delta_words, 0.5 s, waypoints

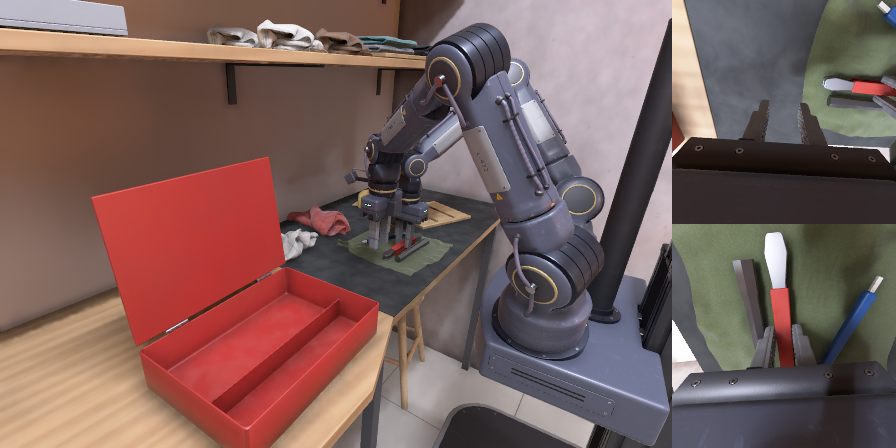R 202 446 975, 0 100 0, -76 0 65, 20. L 114 383 840, 0 100 0, 63 0 77, 34. Base. Camera 471, 1 38 93, 100 -2 0

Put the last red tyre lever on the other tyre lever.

R down 2 open 15 L right 0 B500500500
